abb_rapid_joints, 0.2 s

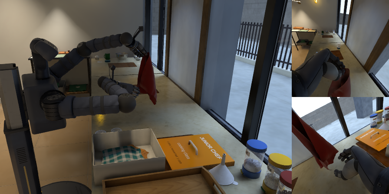R joints 93 30 -86 123 29 -101 162, 569 -45 235, 71 50 -50, 57 -82 -1, 39, tips 15 20 124, 21 74 126, 4 74 126, -13 73 122, -28 76 109. L joints 129 -8 -104 48 67 -98 131, 678 3 457, 71 -5 -70, -24 -95 -17, 0, tips 15 -33 123, 22 -46 124, 4 -45 125, -13 -47 122, -28 -48 110. Torso joints 561. Base. Camera -43 -1274 707, 46 81 -35, 87 -49 1
T_ROB_R: MoveAbsJ [93.3,29.5,-85.7,123.2,29.2,-100.5,162.0], vmax, fine, tool0;
T_ROB_R: g_MoveTo 38.6;
T_ROB_R: Set_thumb [14.7,20.0,124.3];
T_ROB_R: Set_index [21.1,73.5,125.6];
T_ROB_R: Set_middle [4.3,73.7,125.7];
T_ROB_R: Set_ring [-12.7,73.4,121.8];
T_ROB_R: Set_little [-27.8,75.7,109.3];
T_ROB_L: MoveAbsJ [129.3,-8.3,-103.7,47.6,67.4,-97.8,130.8], vmax, fine, tool0;
T_ROB_L: g_MoveTo 0.0;
T_ROB_L: Set_thumb [14.5,-33.3,123.2];
T_ROB_L: Set_index [21.5,-45.8,124.0];
T_ROB_L: Set_middle [3.8,-44.7,124.5];
T_ROB_L: Set_ring [-12.8,-46.6,121.7];
T_ROB_L: Set_little [-27.8,-48.4,109.6];
Set_torso [561.5];
Set_base [0.0,0.0,0.0];

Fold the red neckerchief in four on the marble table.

T_ROB_R: MoveAbsJ [93.5,27.9,-86.2,121.5,29.1,-100.2,162.3], vmax, fine, tool0;
T_ROB_R: g_MoveTo 36.0;
T_ROB_R: Set_thumb [15.2,23.0,123.8];
T_ROB_R: Set_index [21.1,71.5,125.1];
T_ROB_R: Set_middle [4.3,72.7,125.7];
T_ROB_R: Set_ring [-12.8,73.3,121.9];
T_ROB_R: Set_little [-27.8,75.1,109.3];
T_ROB_L: MoveAbsJ [129.3,-8.3,-103.7,47.4,67.5,-97.8,130.6], vmax, fine, tool0;
T_ROB_L: Set_thumb [16.0,-43.3,120.3];
T_ROB_L: Set_index [20.2,-39.1,121.0];
T_ROB_L: Set_middle [4.2,-42.6,123.4];
T_ROB_L: Set_little [-27.7,-48.4,109.6];
Set_torso [560.6];
